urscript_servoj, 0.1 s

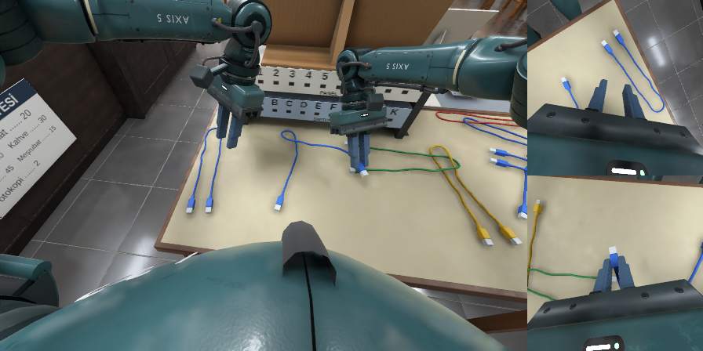R joints 97 10 -124 55 -56 103 13, 480 -160 70, -53 -24 -81, -40 91 0, 13. L joints 105 24 -108 88 -70 97 18, 445 137 140, -25 22 -94, 67 74 0, 29. Torso joints 345. Base. Head 8 52. Camera 104 11 466, 61 9 -79, 14 -99 0
servoj([1.6883, 0.1795, -2.1689, 0.9624, -0.9768, 1.7912, 0.2279]) # right
rq_move(225) # right
servoj([1.8266, 0.4215, -1.8788, 1.5344, -1.2199, 1.7015, 0.3127]) # left
rq_move(188) # left
set_torso([0.345])
set_base([0.000, 0.000, 0.0000])
set_head([0.1404, 0.9084])

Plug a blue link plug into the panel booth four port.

rq_move(254) # right
servoj([1.7840, 0.3826, -1.8806, 1.4502, -1.1537, 1.6642, 0.5625]) # left
